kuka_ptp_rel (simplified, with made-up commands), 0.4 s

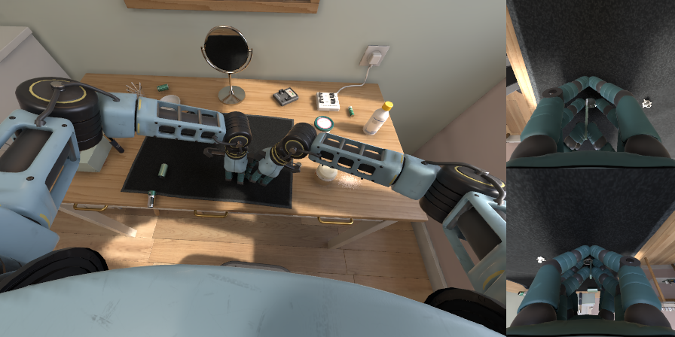R joints 57 28 -84 94 -107 55 62, 427 35 36, 0 49 -87, -100 0 0, 0, tips 19 -7 131, 19 6 130, -19 8 131, -19 -8 131. L joints 81 25 -112 95 -102 69 74, 433 93 20, 0 7 -100, 100 0 0, 0, tips 19 4 132, 19 -8 133, -19 -17 131, -19 16 131. Torso joints 685. Base. Head 6 60. Camera 120 7 618, 49 5 -87, 10 -100 0

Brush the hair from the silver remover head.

R: PTP_REL {A1 -0.07, A2 0.30, A3 0.06, A4 0.14, A5 0.08, A6 -0.02, A7 -0.20}
